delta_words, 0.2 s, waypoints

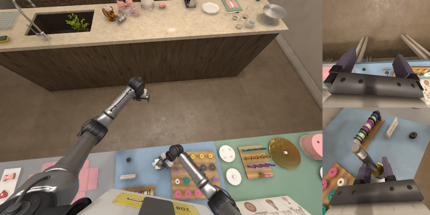R -11 862 -93, -62 55 -56, -67 0 74, 31. L -142 730 352, 0 100 0, 99 0 -15, 94. Base. Camera 1002, 0 93 36, 100 0 0

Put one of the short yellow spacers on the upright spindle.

R down 45 tipaway 0 close 4 L right 0 B500500500
